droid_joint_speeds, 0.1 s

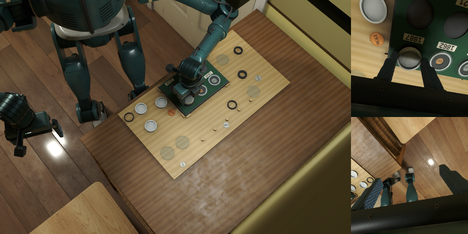R joints 105 40 -87 84 -79 104 -135, 509 -219 1095, 0 0 -100, 0 -100 0, 110. L joints 36 58 -43 117 66 -100 -109, 388 285 860, 0 0 -100, -43 90 0, 45. Torso joints 384. Base. Camera 981 52 2141, -38 12 -92, 27 96 1

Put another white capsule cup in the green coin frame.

[0.00, -0.01, 0.00, -0.02, 0.00, 0.00, -0.01, 0.00, 0.01, -0.14, 0.00, -0.50, 0.36, -0.04, -0.30, 0.65, -0.001, 0.000, 0.000, 0.00]
